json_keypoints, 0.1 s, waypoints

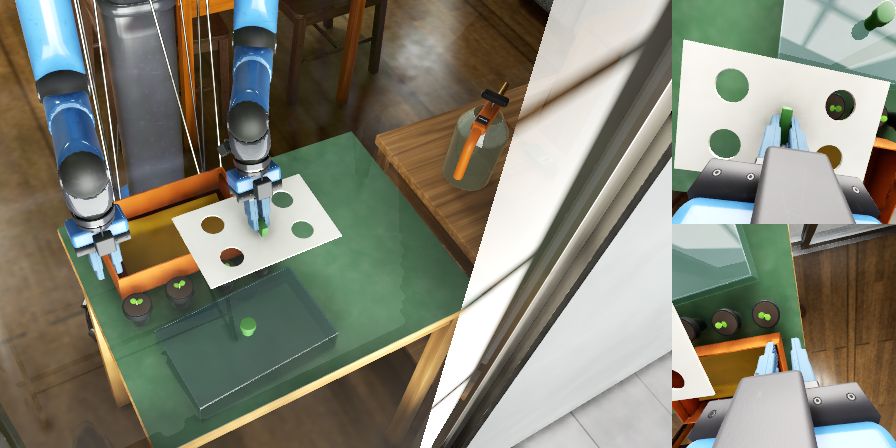R 524 -245 143, 13 1 -99, 8 -100 0, 22. L 502 59 121, 30 1 -95, 10 -99 2, 14. Base. Camera 1316 -313 1239, -52 36 -77, 43 89 12
{"right": {"points": [508.7, -246.0, 261.9, 522.0, -223.5, 142.9, 525.4, -265.7, 142.8]}, "left": {"points": [465.6, 57.9, 235.8, 503.4, 42.4, 121.8, 499.9, 75.9, 121.0]}, "base": [0.0, 0.0, 0.000]}

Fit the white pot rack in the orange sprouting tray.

{"right": {"points": [508.2, -245.6, 261.7, 521.9, -223.0, 142.7, 525.2, -265.2, 142.6]}, "left": {"points": [404.4, -26.7, 234.7, 446.3, -31.5, 121.9, 443.9, -11.4, 122.0]}, "base": [0.0, -0.1, 0.000]}
